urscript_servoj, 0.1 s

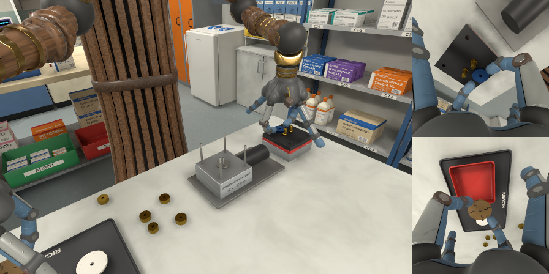R joints -37 43 66 66 -38 -88 -171, 752 -188 107, -1 0 -100, -88 47 1, 52, tips 0 -36 178, 116 0 176, 0 36 178, -116 0 176. L joints -58 -36 59 110 30 -89 118, 396 460 57, 0 0 -100, 40 -92 0, 41, tips 0 30 163, 144 0 159, 0 -31 163, -145 0 159. Torso joints 600. Camera 1040 97 472, -84 15 -52, 21 98 -5
servoj([-0.6503, 0.7452, 1.1437, 1.1551, -0.6652, -1.5372, -2.9826]) # right
rq_move(187) # right
set_thumb([0.000, -0.036, 0.178]) # right
set_index([0.116, 0.000, 0.176]) # right
set_middle([0.000, 0.036, 0.178]) # right
set_ring([-0.116, 0.000, 0.176]) # right
servoj([-1.0179, -0.6341, 1.0274, 1.9135, 0.5314, -1.5503, 2.0589]) # left
rq_move(201) # left
set_thumb([0.000, 0.030, 0.163]) # left
set_index([0.144, 0.000, 0.159]) # left
set_middle([0.000, -0.031, 0.163]) # left
set_ring([-0.145, 0.000, 0.159]) # left
set_torso([0.600])

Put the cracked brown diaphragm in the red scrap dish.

servoj([-0.5525, 0.7315, 1.0637, 1.0828, -0.6194, -1.5041, -2.9910]) # right
rq_move(206) # right
set_thumb([0.000, -0.029, 0.175]) # right
set_middle([0.000, 0.025, 0.173]) # right
servoj([-1.0175, -0.6344, 1.0281, 1.9112, 0.5330, -1.5486, 2.0568]) # left
set_index([0.146, 0.000, 0.157]) # left
set_ring([-0.145, 0.000, 0.158]) # left
